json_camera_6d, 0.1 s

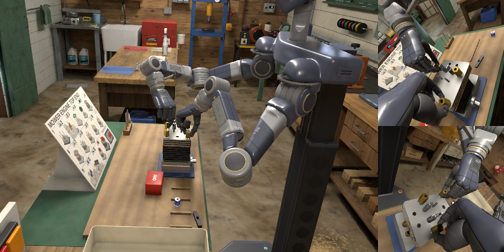R -87 -13 1310, -5 91 41, 57 37 -73, 5, tips 15 32 124, 16 61 124, 6 43 71, -10 40 64, -21 39 58. L -1 25 1236, -5 91 40, 83 27 -49, 5, tips 14 -33 124, 16 -62 125, 7 -44 72, -10 -40 63, -21 -39 58. Base. Camera 722, 6 -91 -41
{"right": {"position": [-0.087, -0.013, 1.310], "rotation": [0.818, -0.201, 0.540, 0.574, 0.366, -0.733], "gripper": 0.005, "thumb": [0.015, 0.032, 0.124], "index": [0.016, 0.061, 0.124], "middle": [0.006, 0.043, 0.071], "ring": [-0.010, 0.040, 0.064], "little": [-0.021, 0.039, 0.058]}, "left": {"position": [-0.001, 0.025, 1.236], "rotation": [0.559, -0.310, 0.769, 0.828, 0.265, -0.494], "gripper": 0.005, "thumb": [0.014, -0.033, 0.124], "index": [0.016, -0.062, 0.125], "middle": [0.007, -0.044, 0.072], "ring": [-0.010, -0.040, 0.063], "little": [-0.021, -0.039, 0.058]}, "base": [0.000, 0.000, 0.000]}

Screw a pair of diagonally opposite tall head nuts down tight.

{"right": {"position": [-0.087, -0.013, 1.310], "rotation": [0.988, -0.010, 0.154, 0.145, 0.413, -0.899], "gripper": 0.000, "thumb": [0.015, 0.047, 0.119], "index": [0.017, 0.049, 0.120], "middle": [0.006, 0.043, 0.068], "ring": [-0.010, 0.040, 0.061], "little": [-0.020, 0.039, 0.055]}, "left": {"position": [-0.001, 0.025, 1.237], "rotation": [0.867, -0.160, 0.472, 0.496, 0.375, -0.783], "gripper": 0.000, "thumb": [0.017, -0.052, 0.117], "index": [0.018, -0.045, 0.119], "middle": [0.007, -0.044, 0.069], "ring": [-0.010, -0.040, 0.060], "little": [-0.020, -0.039, 0.056]}, "base": [0.000, 0.000, 0.000]}
